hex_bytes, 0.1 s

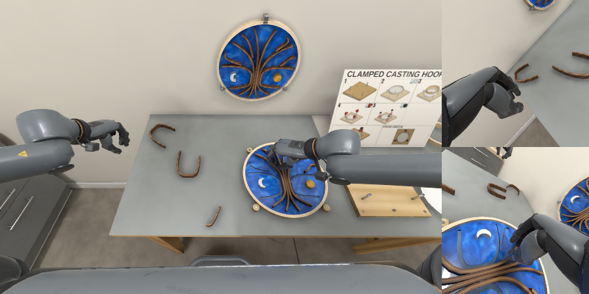R 197 544 325, -10 99 4, -80 -10 59, 15, tips 17 31 123, 25 62 125, 6 63 125, -13 40 67. L -334 475 353, 0 100 0, -25 0 -97, 15, tips 17 -31 124, 25 -62 125, 6 -62 124, -13 -41 67. Base. Camera 609, 0 81 59, 100 0 0

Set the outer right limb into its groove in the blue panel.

8E08DE81F80B7FD745D67800800800800800800800800800800800800800800800800800800D63800800800800800800800800800800800800800800800
